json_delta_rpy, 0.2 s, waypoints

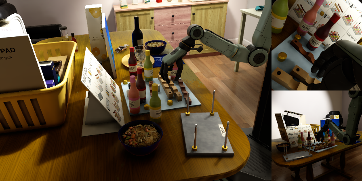R 547 -211 97, 0 1 -100, 95 -31 0, 26, tips 20 34 149, 30 79 150, 8 79 150, -13 48 80. Base. Camera 1233 747 666, -39 -79 -47, -88 47 -6

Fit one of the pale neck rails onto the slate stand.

{"arm": {"position": {"x": -1.1, "y": -5.6, "z": -10.4}, "rotation": {"roll": -0.6, "pitch": 0.3, "yaw": -0.4}, "grip": 0.23, "thumb": {"thumb_x": 0.1, "thumb_y": -0.4, "thumb_z": 0.1}, "index": {"index_x": 0.0, "index_y": 0.2, "index_z": 0.1}, "middle": {"middle_x": 0.0, "middle_y": 0.1, "middle_z": 0.0}, "ring": {"ring_x": 0.3, "ring_y": 0.1, "ring_z": -0.4}}, "base": {"forward": -0.1, "left": 0.0, "turn_left": 0.0}}
